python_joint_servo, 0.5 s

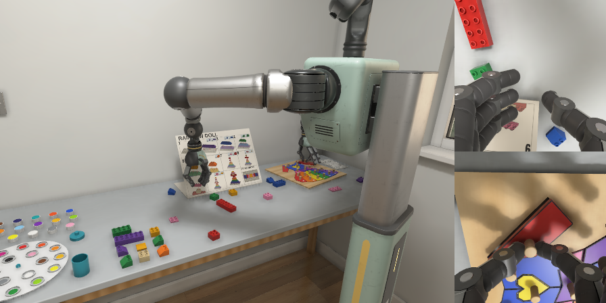R joints 82 51 -127 45 -58 25 -86, 520 -606 46, -7 0 -100, -100 3 7, 8, tips 0 -14 145, 23 83 143, 0 12 146, -23 82 143. L joints 87 35 -107 86 -69 2 36, 560 205 111, -2 -6 -100, 26 96 -7, 24, tips 0 22 145, 23 -20 146, 0 -20 147, -23 -20 147. Torso joints 783. Base. Camera -341 912 608, 68 -67 -30, -69 -72 3
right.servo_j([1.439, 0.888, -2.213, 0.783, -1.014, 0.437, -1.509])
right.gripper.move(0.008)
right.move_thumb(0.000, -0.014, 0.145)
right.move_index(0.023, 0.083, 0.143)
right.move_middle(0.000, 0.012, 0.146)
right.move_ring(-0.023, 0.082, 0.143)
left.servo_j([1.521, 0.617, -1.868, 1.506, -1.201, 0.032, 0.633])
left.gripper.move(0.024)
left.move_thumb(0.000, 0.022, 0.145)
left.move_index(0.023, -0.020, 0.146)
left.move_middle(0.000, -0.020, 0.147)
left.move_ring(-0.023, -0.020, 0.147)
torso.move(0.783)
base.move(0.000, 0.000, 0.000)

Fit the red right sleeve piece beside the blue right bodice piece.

right.servo_j([1.419, 0.876, -2.213, 0.763, -1.000, 0.446, -1.506])
right.gripper.move(0.000)
right.move_thumb(0.000, -0.008, 0.143)
right.move_middle(0.000, 0.003, 0.144)
left.move_thumb(0.000, 0.021, 0.145)
left.move_ring(-0.023, -0.019, 0.146)
